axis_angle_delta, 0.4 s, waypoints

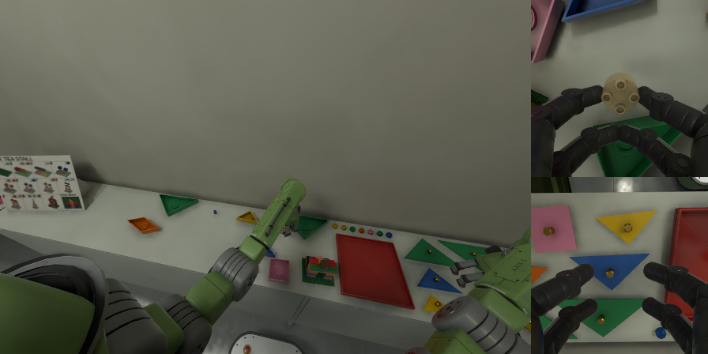R 417 -600 175, 0 0 -100, -1 100 0, 43, tips 19 -30 147, 18 29 146, -18 29 146, -18 -29 146. L 541 -1 101, 1 0 -100, 86 52 1, 25, tips 19 21 146, 18 -20 146, -18 -5 140, -18 5 140. Base. Camera 115 12 817, 71 13 -70, 18 -98 0

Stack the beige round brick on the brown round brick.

right position: 0.0 0.0 0.0; gripper: 4.3; thumb: 0.0 0.0 0.0; index: 0.0 0.0 0.0; middle: 0.0 0.0 0.0; ring: 0.0 0.0 0.0
left position: -3.8 -4.5 4.2; rotation: 0.00 0.00 1.00 36.1; gripper: 1.0; thumb: 0.0 -2.6 -1.2; index: 0.0 3.7 -2.0; middle: 0.0 1.9 -1.1; ring: 0.0 -1.9 -1.1
base: 0.0 0.0 0.0
